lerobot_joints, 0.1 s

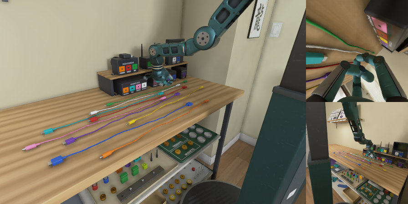R joints -27 28 54 -5 -82 93, 524 97 36, 29 -64 -71, 30 -64 71, 12, tips 0 29 106, 6 3 148, -6 3 148. Torso joints 811. Base. Camera -311 623 370, 81 -41 -42, -45 -89 1
{"j1.pos": -26.6, "j2.pos": 28.0, "j3.pos": 53.8, "j4.pos": -5.0, "j5.pos": -82.4, "j6.pos": 92.7, "grip.pos": 8, "thumb_x.pos": 0.0, "thumb_y.pos": 29.4, "thumb_z.pos": 105.8, "index_x.pos": 5.8, "index_y.pos": 3.3, "index_z.pos": 148.2, "middle_x.pos": -5.8, "middle_y.pos": 3.4, "middle_z.pos": 148.2, "t1.pos": 810.9, "forward.pos": 0.0, "left.pos": 0.0, "turn_left.pos": 0.0}

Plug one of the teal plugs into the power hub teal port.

{"j1.pos": -26.6, "j2.pos": 28.2, "j3.pos": 52.9, "j4.pos": -4.9, "j5.pos": -81.5, "j6.pos": 92.8, "grip.pos": 6, "thumb_x.pos": 0.0, "thumb_y.pos": 29.9, "thumb_z.pos": 106.1, "index_x.pos": -3.3, "index_y.pos": -2.2, "index_z.pos": 142.5, "middle_x.pos": 3.3, "middle_y.pos": -2.2, "middle_z.pos": 142.5, "t1.pos": 810.9, "forward.pos": 0.0, "left.pos": 0.0, "turn_left.pos": 0.0}
